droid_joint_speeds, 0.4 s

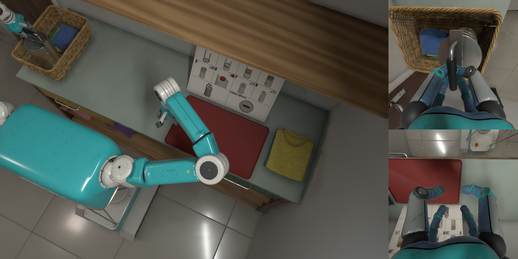R joints 95 92 -61 126 119 -99 15, 329 -317 269, 1 0 -100, 71 70 1, 47, tips 0 -30 123, 30 0 123, 0 30 124, -30 0 123. L joints 107 99 -90 105 -74 84 -106, 439 451 252, 20 -1 -98, -67 -73 -14, 0, tips 0 5 123, 5 0 124, 0 -5 122, -4 0 122. Torso joints 379. Base. Camera -44 -583 1330, 31 14 -94, 40 -92 0

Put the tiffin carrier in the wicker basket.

[0.00, -0.01, 0.00, -0.01, 0.00, 0.00, 0.00, 0.63, 0.000, 0.000, 0.000, 0.000, 0.000, 0.000, 0.000, 0.000, 0.000, 0.000, 0.000, 0.000, -0.03, 0.00, -0.01, 0.02, -0.01, -0.04, 0.01, 1.00, 0.000, 0.000, 0.000, 0.000, 0.000, 0.002, 0.000, 0.000, 0.000, 0.000, 0.000, 0.002, 0.000, 0.000, 0.000, 0.000]
